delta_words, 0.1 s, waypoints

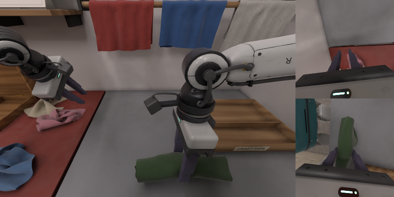R 90 333 148, -1 99 -15, 0 15 99, 57. L -271 283 387, 8 86 50, 0 50 -87, 30. Base. Camera 413, 0 60 80, 100 0 0

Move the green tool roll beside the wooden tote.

R right 50 near 20 tipaway 3 tipright 1 close 2 L right 0 B501500500
